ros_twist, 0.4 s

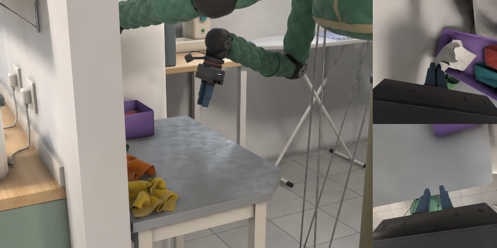R 505 -204 101, 27 5 -96, 17 -99 0, 24. L 885 -245 212, 55 10 -83, -82 -14 -55, 2. Base. Camera 1019 1442 560, -25 -92 -30, -96 27 -2

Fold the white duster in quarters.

right_twist: {linear: {x: 0.000, y: 0.000, z: 0.000}, angular: {x: 0.00, y: 0.00, z: 0.00}}
right_gripper: {position: 0.024}
left_twist: {linear: {x: -0.045, y: -0.009, z: 0.072}, angular: {x: -0.04, y: 0.15, z: 0.00}}
left_gripper: {position: 0.000}
cmd_vel: {linear: {x: 0.000, y: 0.000}, angular: {z: 0.000}}
